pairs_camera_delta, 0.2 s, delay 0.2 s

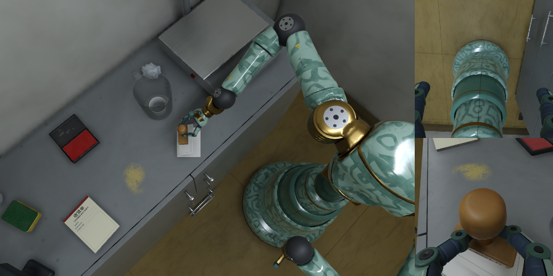R -75 -20 964, -72 56 41, -50 -83 26, 10, tips 0 -10 96, 0 11 96. L 227 330 934, 0 30 95, -69 -69 22, 83, tips 0 50 96, 0 -49 97. Camera 1015, 0 -30 -95

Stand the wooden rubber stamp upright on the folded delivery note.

R: position x=+18 y=+13 z=+40 grip=-10 thumb thumb_x=+0 thumb_y=+12 thumb_z=-6 index index_x=+0 index_y=-20 index_z=-10 | L: position x=+0 y=+0 z=+0 rotation rx=+0.0 ry=-0.1 rz=+0.0
